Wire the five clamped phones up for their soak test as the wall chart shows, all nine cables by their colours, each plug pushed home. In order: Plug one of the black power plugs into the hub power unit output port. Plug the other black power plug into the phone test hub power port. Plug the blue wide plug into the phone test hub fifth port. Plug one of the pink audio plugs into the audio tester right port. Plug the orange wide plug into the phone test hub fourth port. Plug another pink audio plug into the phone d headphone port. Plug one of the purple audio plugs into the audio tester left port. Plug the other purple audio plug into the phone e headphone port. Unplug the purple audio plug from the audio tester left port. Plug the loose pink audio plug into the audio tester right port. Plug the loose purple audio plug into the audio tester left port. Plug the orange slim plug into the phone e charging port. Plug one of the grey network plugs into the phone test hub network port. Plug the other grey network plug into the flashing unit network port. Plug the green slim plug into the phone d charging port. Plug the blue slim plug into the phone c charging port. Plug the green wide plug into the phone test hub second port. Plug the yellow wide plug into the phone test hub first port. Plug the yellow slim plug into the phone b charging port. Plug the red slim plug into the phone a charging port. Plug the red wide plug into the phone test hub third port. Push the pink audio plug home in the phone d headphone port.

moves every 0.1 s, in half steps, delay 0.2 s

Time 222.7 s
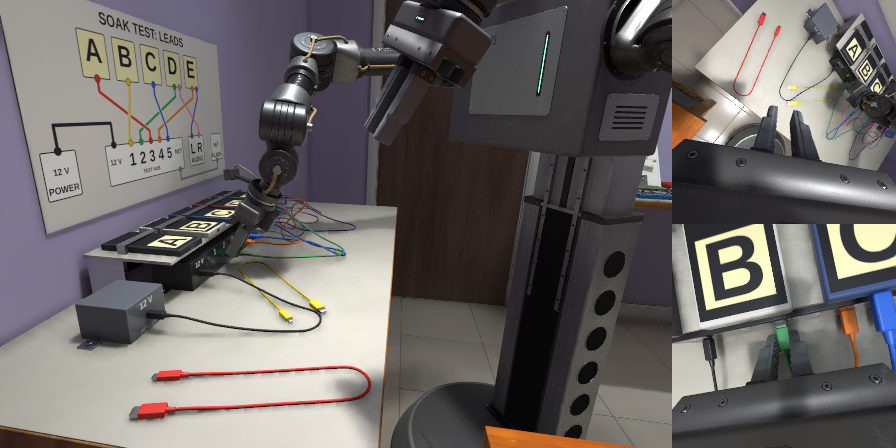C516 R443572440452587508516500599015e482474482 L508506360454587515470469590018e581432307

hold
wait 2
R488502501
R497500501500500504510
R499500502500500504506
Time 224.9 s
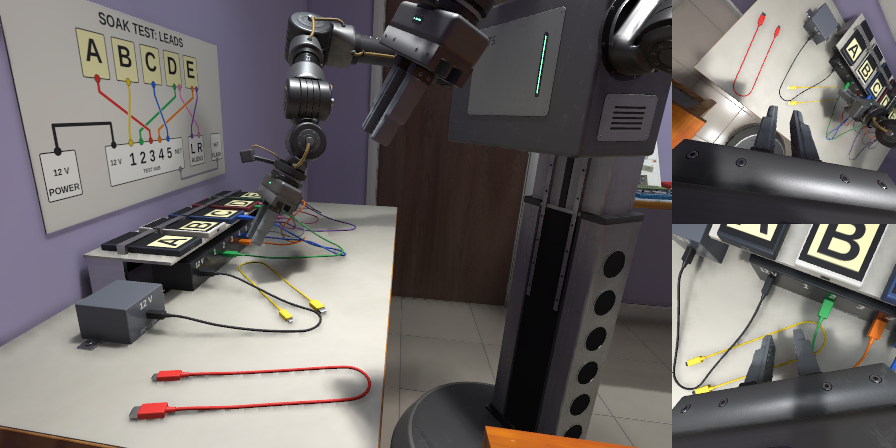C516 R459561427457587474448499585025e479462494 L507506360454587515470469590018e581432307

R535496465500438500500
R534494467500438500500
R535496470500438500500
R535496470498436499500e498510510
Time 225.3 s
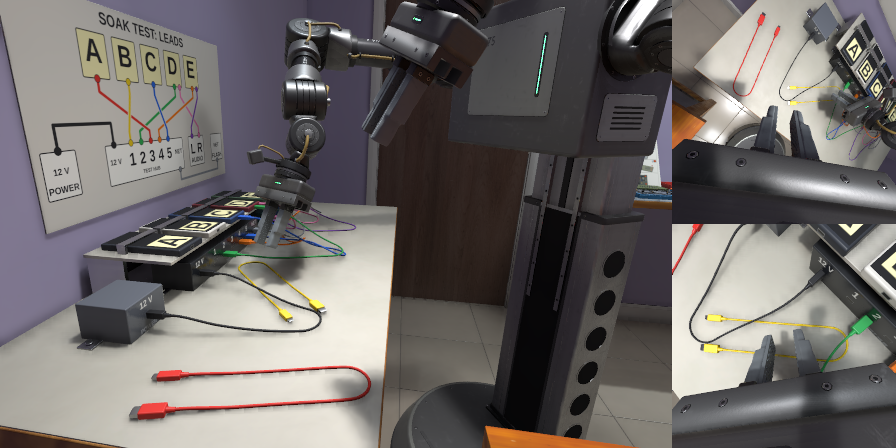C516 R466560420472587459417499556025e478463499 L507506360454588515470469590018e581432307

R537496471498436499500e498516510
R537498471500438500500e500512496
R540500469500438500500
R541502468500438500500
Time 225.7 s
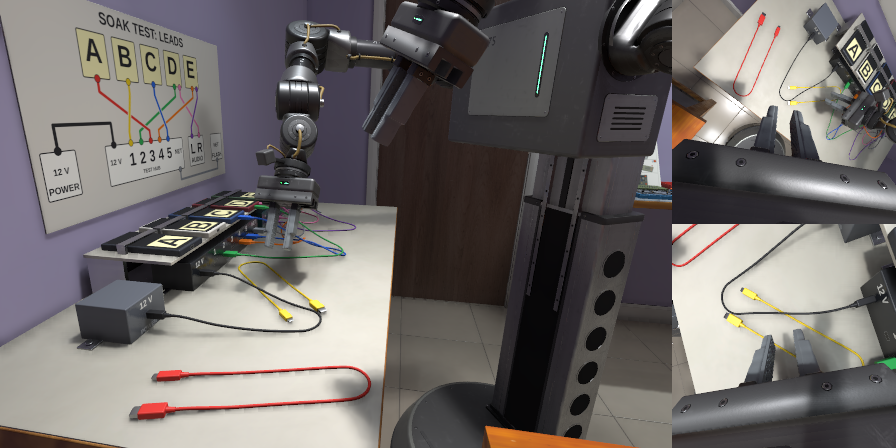C516 R473560414492587451401500516025e478464500 L507506360454588515470469590018e581432307

R540508469501438498500
R538512469500438500500
R534520472500440500500
R528526475500454500500
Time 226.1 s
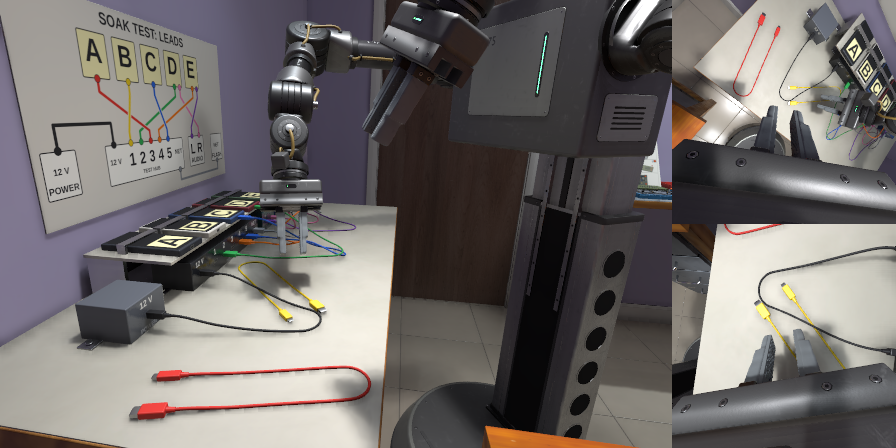C516 R482561407516587453405500468025e480465492 L507506360454588515470469590018e581432307

R520528480500472500500e506532466
R511520490500488500500
hold
hold
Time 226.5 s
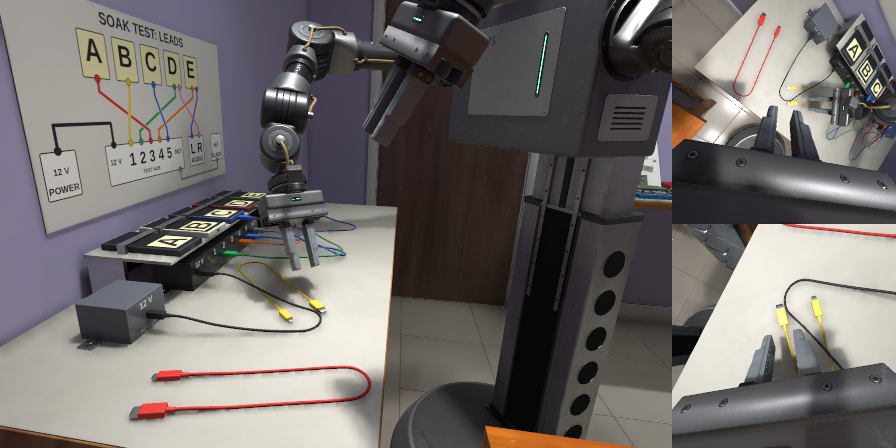C516 R486565403526587458415500447025e481470484 L507506360454587515470469590018e581432307

hold
hold
R499512497514500508496
R500524496529498517500
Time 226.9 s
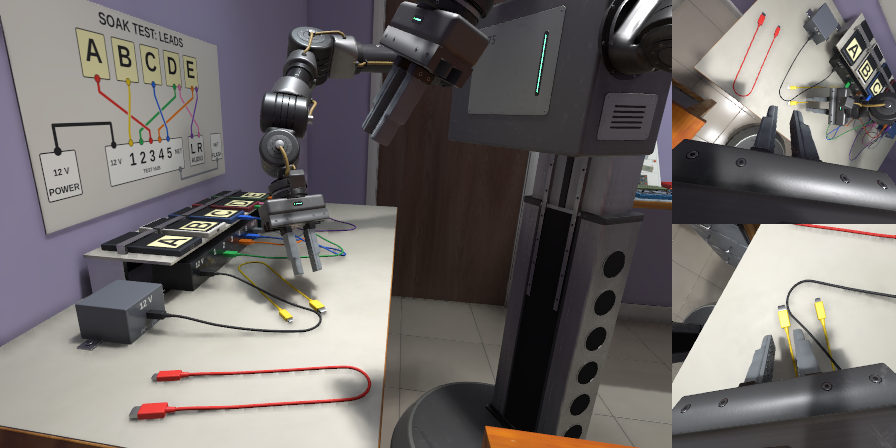C516 R486566403526587458415500447025e481470484 L507506360454588515470469590018e581432307

R501532492542498528500e540490395
R501534494545498531500e550504391
R502536496539498526500e548524406
R500536500529500517500e544534430
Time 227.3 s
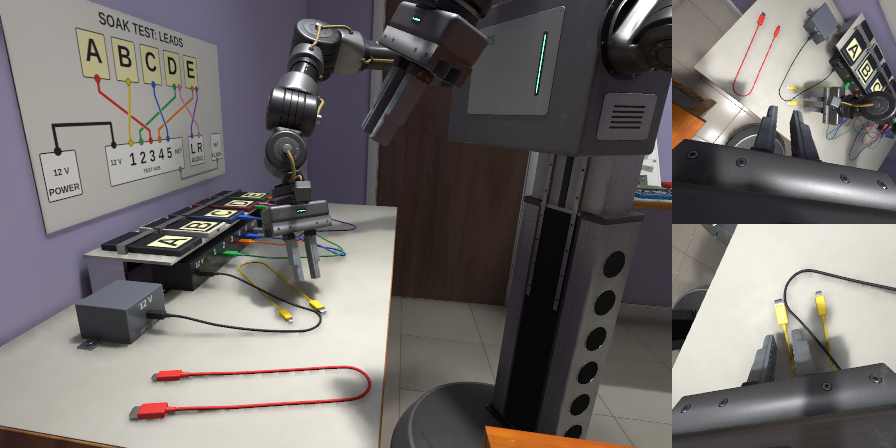C516 R486572402512597481416500446021e488469467 L507506360454588515470469590018e581432307

R499530502516500509500e526534461
R501522503507500505500e511528485
R504510495e505518493
R507506488e507516490
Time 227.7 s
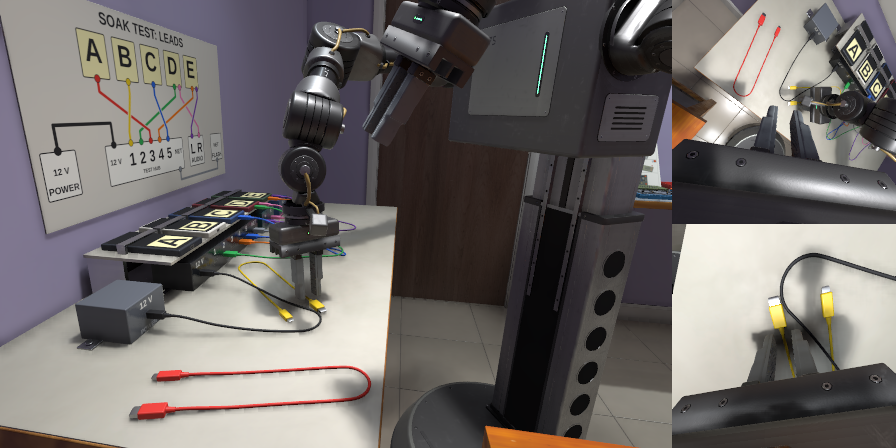C516 R486577402505600494416500446021e494475458 L507506360454588515470469590018e581432307

R509500484e509510491
R512500483e509510489
R512500483e510510487
R511500485
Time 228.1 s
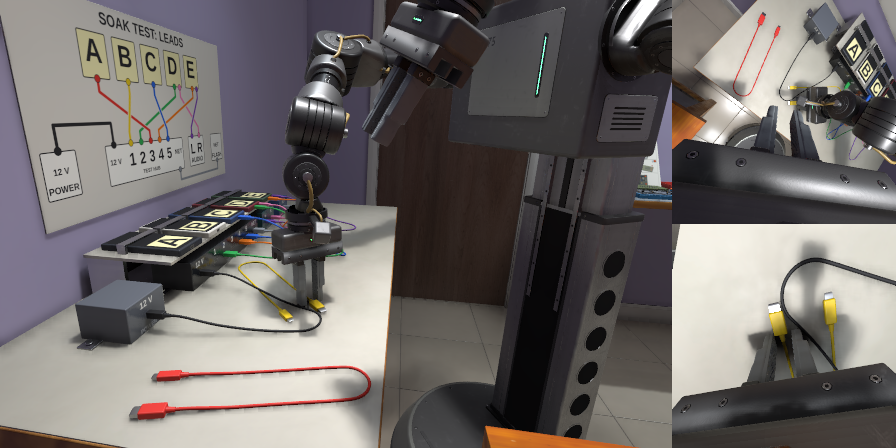C516 R487578399504600494416500446021e495477456 L507506360454588515470469590018e581432307

R508498486
R511500485498500499500
R509500491490500493500
R503498497480500487500
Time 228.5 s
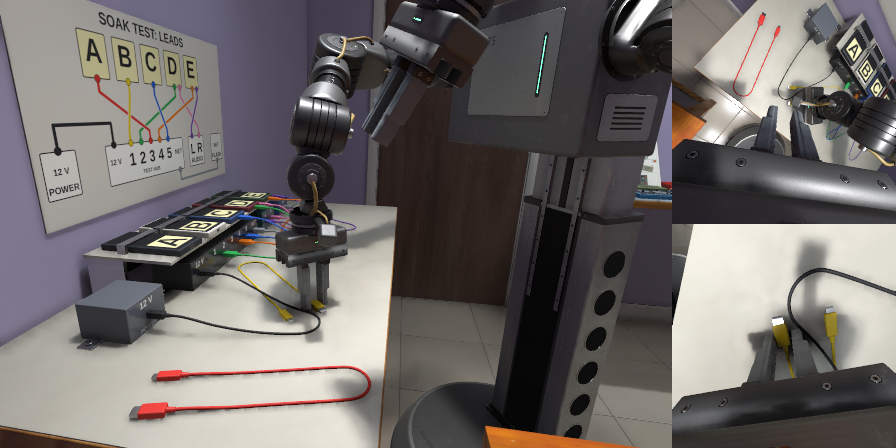C516 R489578396504600494416500446021e497478453 L507506360454588515470469590018e581432307

R497498503473500482500
R497498503471500481500
R498496504471500481500
R500496500472500483500
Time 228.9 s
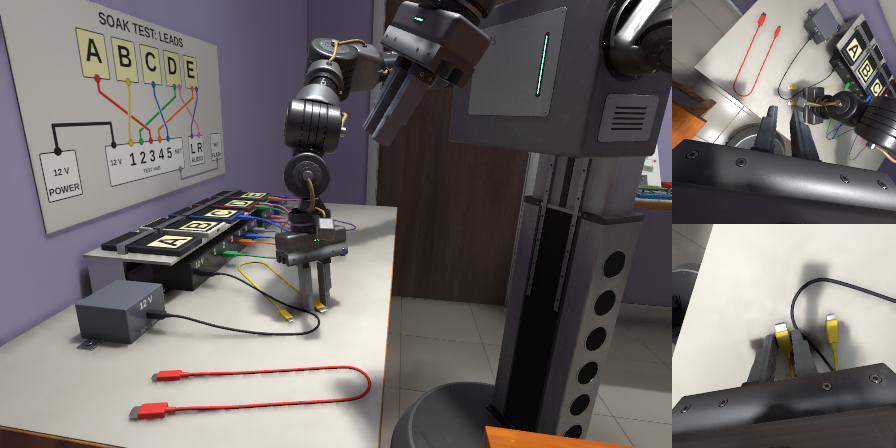C516 R490578396513597481416500446021e490481465 L507506360454588515470469590018e581432307

R500498500472500483500
R500498500472500483500
R499498502482500487500
hold
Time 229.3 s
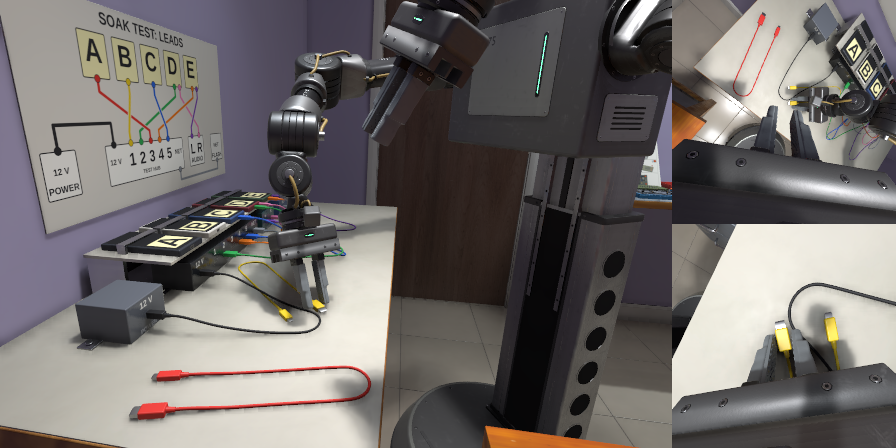C516 R490578395524590463416500446021e485486477 L507506360454587515470469590018e581432307

hold
hold
hold
R499500502500500500479
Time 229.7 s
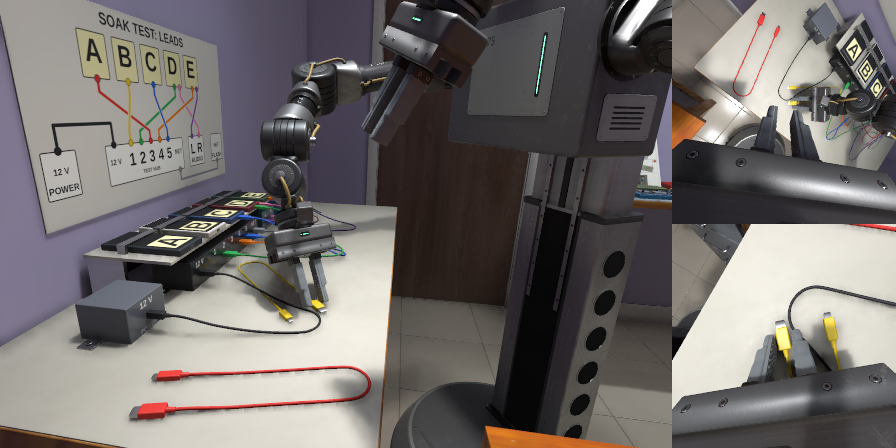C516 R490577396527586458416500445021e485487479 L507506360454587515470469590018e581432307

hold
hold
hold
hold
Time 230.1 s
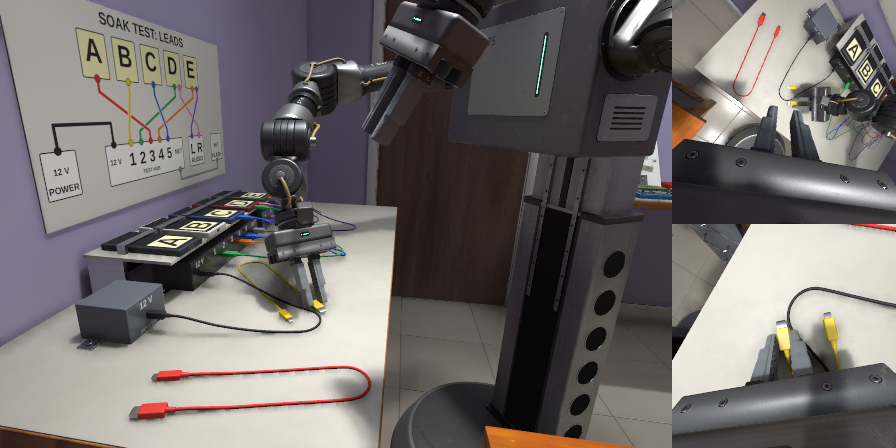C516 R490577396527586458416500446015e485487479 L507506360454588515470469590018e581432307

hold
R500490500500500500507
R499476502500502500500
R497460501500508500500
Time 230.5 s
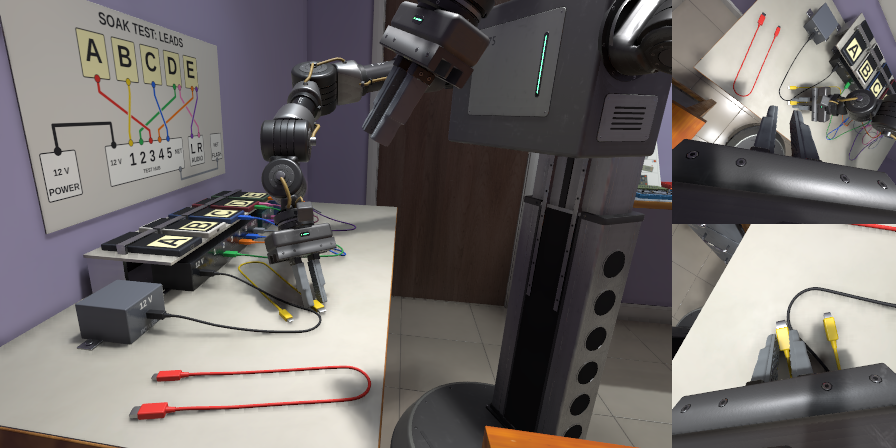C516 R490577396527586458416500445015e484487479 L507506360454588515470469590018e581432307

R495448502500518500500
R489444504500536500500
R483448510500550500500
R470458518500560500500
